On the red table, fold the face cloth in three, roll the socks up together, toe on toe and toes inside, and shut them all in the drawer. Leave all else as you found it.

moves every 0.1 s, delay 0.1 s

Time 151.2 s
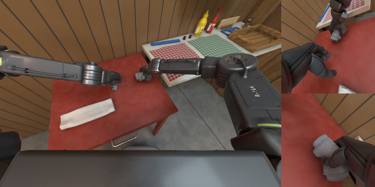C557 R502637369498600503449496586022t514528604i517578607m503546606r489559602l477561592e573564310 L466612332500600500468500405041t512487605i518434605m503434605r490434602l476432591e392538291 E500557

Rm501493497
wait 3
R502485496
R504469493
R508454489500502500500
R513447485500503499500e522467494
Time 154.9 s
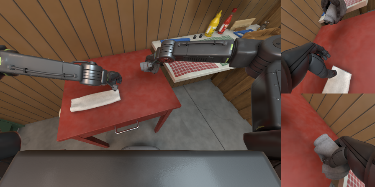C557 R510610362499600503455497589019t514531603i517578607m503547607r490560602l477562592e587548305 L466612332500600500468500405041t512487605i518434605m503434605r490434602l476432591e392538291 E500557

B492498508
B493498508
B494498507
B495498505
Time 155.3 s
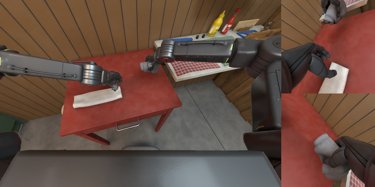C557 R510610362499600503455497589019t514531603i517578607m503547607r490560602l477562592e587548305 L466612332500600500468500405041t512487605i518434605m503434605r490434602l476432591e392538291 E500557

B496499504
B498499503
hold
B499500501
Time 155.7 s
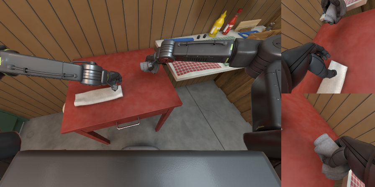C557 R510610362499600503455496589019t515531603i517578607m503547607r490560602l477562592e587548305 L466612332500600500468500405041t512487605i518434605m503434605r490434602l476432591e391538291 E500557

B498500501
B498499503
B497499504
B495499505
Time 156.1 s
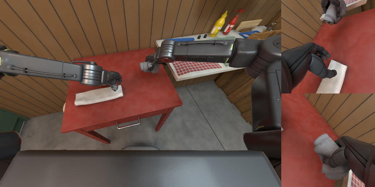C557 R510610362499600503455496589019t515531603i517578607m503547607r490560602l477562592e587548305 L466612332500600500468500405041t512487605i518434605m503434605r490434602l476432591e392538291 E500557

B494499506
B493498508
B492497509
B491497510
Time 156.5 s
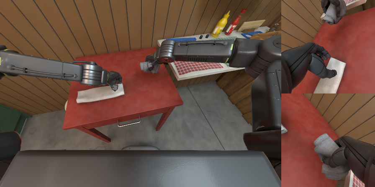C557 R510610362499600503455497589019t515531603i517578607m503547607r490560602l477562592e587548305 L466612332500600500468500405041t512487605i518434605m503434605r490434602l476432591e392538291 E500557

B491498510
B491497511
B490497511
Rt499509497 B490497511
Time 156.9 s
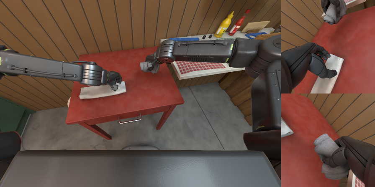C557 R510610362499600503455497589019t515531603i517578607m503547607r490560602l477562592e587548305 L466612332500600500468500405041t512487605i518434605m503434605r490434602l476432591e392538291 E500557

B490497511
B490497511
B490497511
B491497510
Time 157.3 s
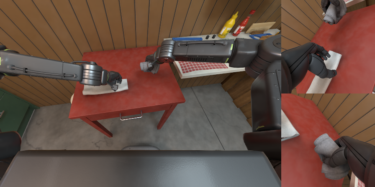C557 R510610362499600503455497589019t515531603i517578607m503547607r490560602l477562592e587548305 L466612332500600500468500405041t512487605i518434605m503434605r490434602l476432591e392538291 E500557

B492498509
B493498508
B493498507
B494498506
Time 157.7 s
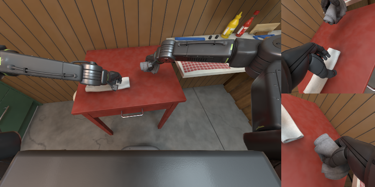C557 R510610362499600503455497589019t515531603i517578607m503547607r490560602l477562592e587548305 L466612332500600500468500405041t512487605i518434605m503434605r490434602l476432591e392538291 E500557

B496499505
B497499504
hold
hold
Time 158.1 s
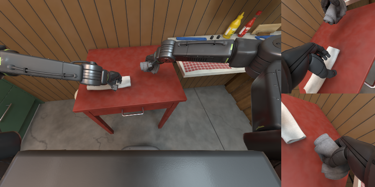C557 R510610362499600503455497589019t515531603i517578607m503547607r490560602l477562592e587548305 L466612332500600500468500405041t512487605i518434605m503434605r490434602l476432591e392538291 E500557

B499500501
B498500503
B496499504
B495498505
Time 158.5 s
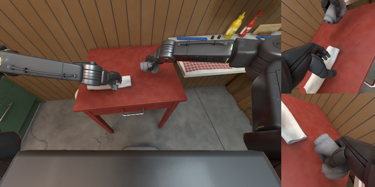C557 R510610362498600503455497589019t515531603i517578607m503547607r490560602l477562592e587548304 L466612332500600500468500405041t512487605i518434605m503434605r490434602l476432591e392538290 E500557

B494498507
B493498508
B492498509
B492498509
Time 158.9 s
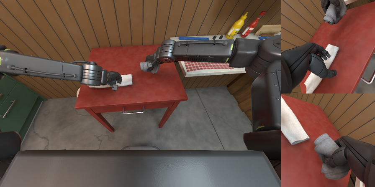C557 R510610362498600503455497589019t515531603i517578607m503547607r490560602l477562592e587548305 L466612332500600500468500405041t512487605i518434605m503434605r490434602l476432591e391538291 E500557

B491497510
B490497511
B490497511
B490497511
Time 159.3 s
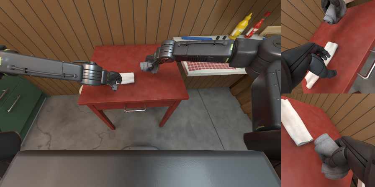C557 R510610362498600503455497589019t515531603i517578607m503547607r490560602l477562592e587548305 L466612332500600500468500405041t512487605i518434605m503434605r490434602l476432591e392538291 E500557

B490497511
B490497511
B491497510
B492498510
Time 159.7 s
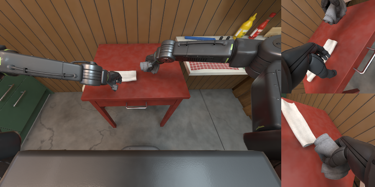C557 R510610362499600503455497589018t515531603i517578607m503547607r490560602l477562592e587548305 L466612332500600500468500405041t512487605i518434605m503434605r490434602l476432591e392538291 E500557

B492498509
B493498507
B495498506
B496499505
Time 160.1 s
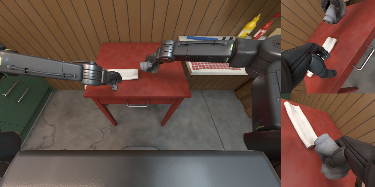C557 R510610362499600503455497589018t515532603i517578607m503547607r490560602l477562592e587548305 L466612332500600500468500405041t512487605i518434605m503434605r490434602l476432591e392538291 E500557

B497499503
B498500502
hold
hold
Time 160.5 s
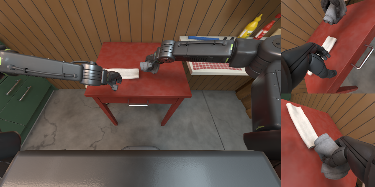C557 R510610362498600503455497589018t515532603i517578607m503547607r490560602l477562592e586548305 L466612332500600500468500405041t512487605i518434605m503434605r490434602l476432591e391538291 E500557

hold
hold
Le498506500
Le493517498
Le492529497
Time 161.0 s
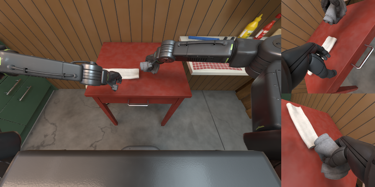C557 R510610362498600503455497589018t515532603i517578607m503547607r490560602l477562592e586548305 L466612332500600500468500405041t512487605i518434605m503434605r490434602l476432591e391538290 E500557

Le489534495
Le490539494
R508499495500504500500 L503509492503499500500e493538497
R521498488499510500500 L510525479507498500500e501541501
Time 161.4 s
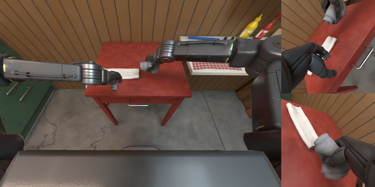C557 R510610362499600503455497589018t515532603i517578607m503547607r490560602l477562592e587548305 L466612332499600500468500405041t512487605i518434605m503434605r490434602l476432591e388547289 E500557

R534497482499516500500 L516540467511497500500
R541497478498520499500 L521548459513497499500
R539498479498519499500 L521544462512498498500
R530498483498515499500 L517533472510498498500
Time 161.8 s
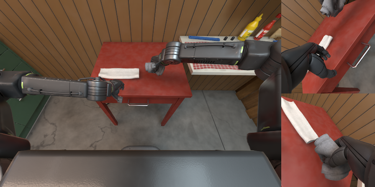C557 R519608357499600503468497595019t515531603i517578607m503547607r490560602l477562592e593547301 L470622325499600509470508405041t512487605i518434605m503434605r490434602l476432591e390561290 E500557

R522498487499511500500 L512523482508498498500
R516499490499508500500 L509517489507499499500
R514499491499507499500e507496494 L509515491506500499500
R513499492499506499500 L517512490505502497500e507544484
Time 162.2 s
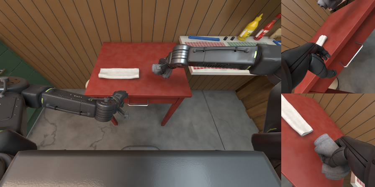C557 R527608353499600501482499598019t515531603i517578607m503547607r490560602l477562592e598547297 L474631318500598519472518406041t512487605i518434605m503434605r490434602l476432591e394572292 E500557

R513499492499506499500 L515512491505501498500e500573456
R515500485499506500500 L509518495509498499500e501586437
R521502472499506500500 L508528500515496500500e510580437
R521503468 L514535503520495500500e521569445
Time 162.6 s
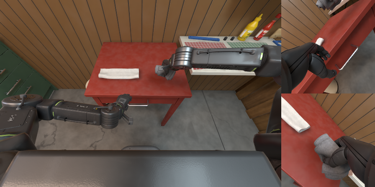C557 R531609350500600500489500599019t515531603i517578607m503547607r490560602l477562592e601546294 L479635316503597525472524407041t512487605i518434605m503434605r490434602l476432591e396590283 E500557

R515502475 L523539504523496500500e531560453
L527540505524497499500e536553457
R503500495 L527540507524497499500e538546459
L523539510522498499500e536535467
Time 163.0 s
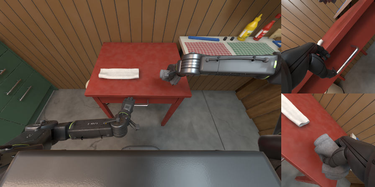C557 R536609343500600500492500600019t515531603i517578607m503547607r490560602l477562592e606547290 L485647318501589545476544413041t512487605i518434605m503434605r490434602l477432591e403611268 E500557

L516536513517499499500
L510533517513500500500
L505531521510500500500
L502526520507500500500
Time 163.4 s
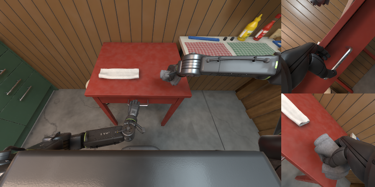C557 R537610343500600500492500600019t515531603i517578607m503547607r490560602l477562592e606547289 L491658323501578562478561424041t512487605i518434605m503434605r490434602l477432591e413620260 E500557

hold
hold
L499502501
Lt500495500i500505500m500505500r500505500l500505500
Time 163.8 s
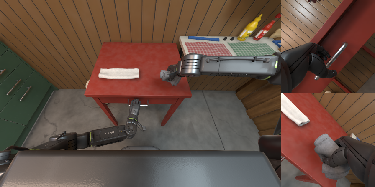C557 R537610342500600500492500600019t515531603i517578607m503547607r490560602l477562592e606547289 L492664328501574567478565427041t512487605i518434605m503434605r490434602l476432591e417621261 E500557

hold
L500500500t500498500i500502500m500502500
Lt500495499i500502500m500501500
Lt500498500m500501500r500501500
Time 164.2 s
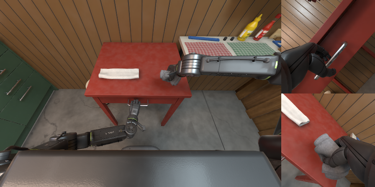C557 R537610343500600500492500600019t515531603i517578607m503547607r490560602l477562592e606547289 L492665328501574567478565427033t513483605i518438605m503438605r490439602l476437591e417621261 E500557

Lt500496500i500503500m500502500
Lt500500501m500502500r500502500l500504500
Lt500496500i500505500m500505500r500505500l500506500
Lt500499500i500501500m500501500
Lt500493498i500503499m500502499
Lt500498500i500502500m500502500
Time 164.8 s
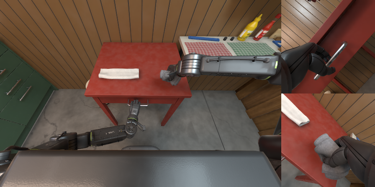C557 R537610343500600500492500600019t515531603i517578607m503547607r490560602l477562592e606547289 L492665328501574567478565427023t513479605i518443605m503442605r490443602l476442591e418621261 E500557

Lt500496499i500502500m500502500
Lt501493498i500504499m500502499
Lt500501500i500500501m500501500
Lt500499500i500501500r500505500l501505500
L499500500t499503502r500502500l501502500
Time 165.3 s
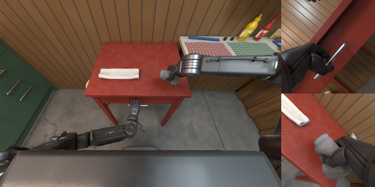C557 R537610343500600500492500600019t515531603i517578607m503547607r490560602l477562592e606547289 L492665328501574567478565427014t513472603i518447605m503445604r490444602l476443591e418621261 E500557

Lt500499501i500504500m500504500r500504500l500504500
Lt500498500
Lt500497500m500504500
Lt500494499i500502499m500501500
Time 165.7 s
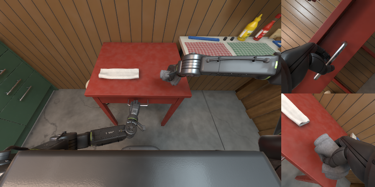C557 R537610343500600500492500600019t515531603i517578607m503547607r490560602l477562592e606547289 L491665329501574567478565427012t513473604i518449605m503448605r490448602l477447591e418621261 E500557

Lt500499500i500501500m500501500
Lt500497499i500503499r500505500l500504500
Lt500502500i500501500m500501500r500501500l500500501
Lr500499500
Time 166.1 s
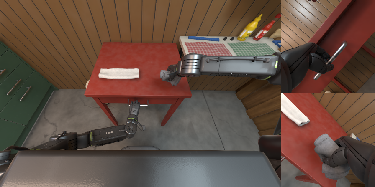C557 R537610343500600500492500600019t515531603i517578607m503547607r490560602l477562592e606547289 L491665329501574567478565427008t513470604i518450605m503449605r490451602l476450591e418621261 E500557

Lt500502501i500499500
hold
hold
Lt500499500i500501500l500500499
Li500501500
hold
hold
R498500499 L499499499
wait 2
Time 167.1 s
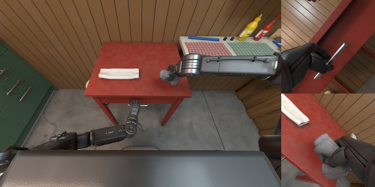C557 R537610343500600500492500600019t515531603i517578607m503547607r490560602l477562592e606547289 L491665329501574567478565427009t513471605i518450605m503450605r490449602l476448591e418621261 E500557

L499500499
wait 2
R499501494 L499499483i500501500
R499504490 L499499467t500499500r500501500l500501500
R499506486 L499499453i500503499m500501500e492506470
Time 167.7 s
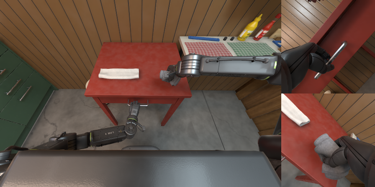C557 R536610342500600500492500600019t515531603i517578607m503547607r490560602l477562592e606547289 L491665327501575567478565427011t513471605i518446606m503448606r490449602l476448591e417621260 E500557

R499506483 L499499446t500498499i500506498m500502499r500503500l500502500e492506463
R499506482 L499499445t499500500m500504500r500501500l501500500e494507456
R499506483 L498499445t500499500m500502500r500502500l500502500e495505452
R499507483500501500500 L498500445t500495499i499506499m500502499r500504500l500504500e496503451
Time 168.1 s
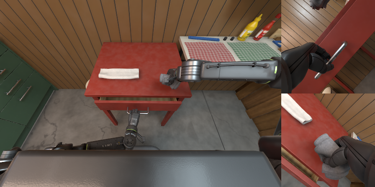C557 R536612337500600500492500600019t515531603i517578607m503547607r490560602l477562592e607549288 L491665311501575567478565427009t513470604i518448606m503450606r490451602l477450591e415623250 E500557

R499507483 L498500445t501492497i499507498e497501448
R499508483 L498500445t500501500i500505499m500502499r500499499l500498500e499499446
R499507483 L498499445t500501500i500504499r500503499l500499500e499496448
R499507483 L498499445t500495499i500506498r500502499l500502500e500493449
